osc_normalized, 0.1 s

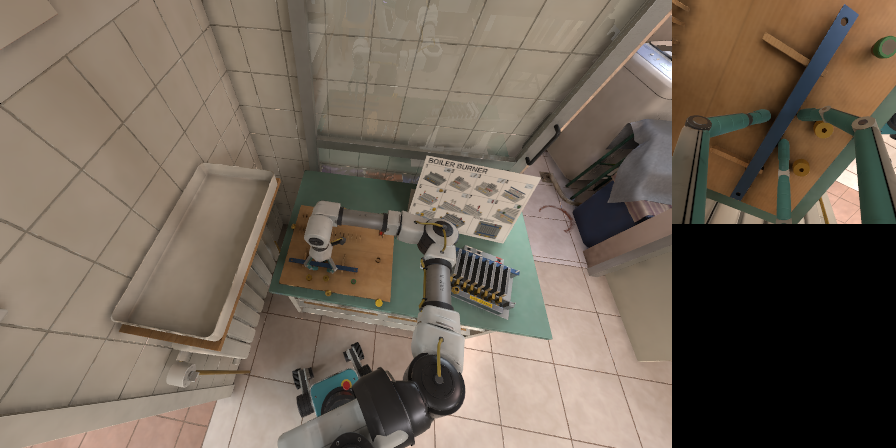R 522 -115 22, 0 0 -100, -86 52 0, 40, tips 0 -26 200, 23 13 200, -23 13 199. Base. Camera 160 -31 991, 47 -18 -86, -36 -93 0

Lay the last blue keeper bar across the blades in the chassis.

[0.000, 0.000, 0.000, 0.000, 0.000, 0.000, 0.56, 0.000, 0.011, -0.002, -0.011, -0.005, -0.003, 0.011, -0.005, -0.002, 0.000, 0.000, 0.000]
